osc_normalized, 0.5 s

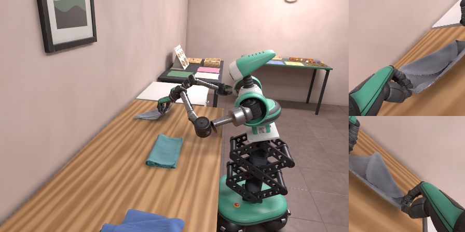R 634 -210 874, 17 1 -99, 98 5 17, 0, tips 15 39 125, 23 51 126, 7 51 125, -10 43 56, -22 41 51. L 659 35 874, 15 -2 -99, -97 20 -16, 0, tips 13 -38 125, 24 -53 126, 4 -52 126, -10 -43 56, -22 -42 51. Base. Camera 261 1647 1540, 18 -90 -39, -98 -21 3

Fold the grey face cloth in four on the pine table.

[0.018, 0.009, 0.079, 0.000, -0.030, 0.014, 1.00, 0.000, 0.000, 0.000, 0.000, 0.000, 0.000, 0.000, 0.000, 0.000, 0.000, 0.000, 0.000, 0.000, 0.000, 0.000, 0.013, 0.009, 0.076, -0.007, -0.020, 0.000, 1.00, 0.000, 0.000, 0.000, 0.000, 0.000, 0.000, 0.000, 0.000, 0.000, 0.000, 0.000, 0.000, 0.000, 0.000, 0.000, 0.000, 0.000, 0.000]
